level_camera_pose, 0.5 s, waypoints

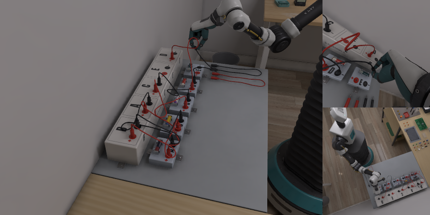R 141 606 1178, -12 99 2, -93 -12 34, 1, tips 15 35 124, 16 58 125, 7 45 63, -10 43 57, -21 42 52. Base. Camera 1576, -1 63 78, 100 2 0
R535652544488599502407488534001t500500500i500500500m500500500r500500500l500500500 B500500500

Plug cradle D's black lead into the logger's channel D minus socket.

R522653560468582453412493547000t501514495i502487495m500499500l500500499
